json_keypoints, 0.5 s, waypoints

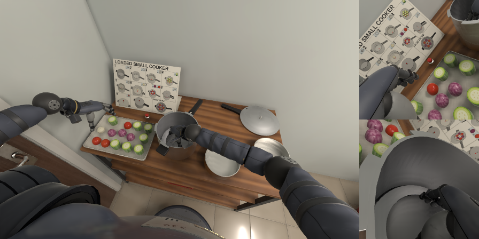R 483 141 36, -7 5 -100, 70 71 -2, 96, tips 15 -9 124, 21 105 124, 4 106 125, -13 105 122, -28 103 103. L 413 471 192, 0 0 -100, -94 34 0, 96, tips 15 12 123, 21 -106 124, 4 -106 125, -13 -107 122, -28 -104 102. Base. Camera 122 20 727, 58 16 -80, 26 -96 0
{"right": {"points": [491.7, 135.4, 155.8, 442.1, 99.4, 37.4, 523.4, 182.1, 35.1], "thumb": [15.0, -8.6, 124.1], "index": [20.8, 105.4, 124.3], "middle": [3.7, 106.5, 125.4], "ring": [-12.7, 105.0, 122.3], "little": [-28.1, 103.3, 102.9]}, "left": {"points": [413.5, 470.5, 311.7, 358.5, 490.4, 191.9, 467.5, 450.7, 191.5], "thumb": [15.0, 12.0, 123.1], "index": [21.1, -105.7, 124.2], "middle": [4.0, -106.2, 125.3], "ring": [-12.5, -106.9, 121.5], "little": [-28.1, -104.4, 102.2]}, "base": [0.0, 0.0, 0.000]}

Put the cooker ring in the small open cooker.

{"right": {"points": [492.0, 134.5, 143.7, 442.5, 98.0, 25.5, 523.9, 180.6, 22.8], "thumb": [16.2, -3.2, 125.0], "index": [21.1, 100.6, 125.3], "middle": [4.4, 104.3, 125.3], "ring": [-13.3, 107.1, 120.9], "little": [-28.1, 102.3, 103.9]}, "left": {"points": [413.4, 470.4, 311.8, 358.5, 490.3, 192.0, 467.5, 450.5, 191.6]}}
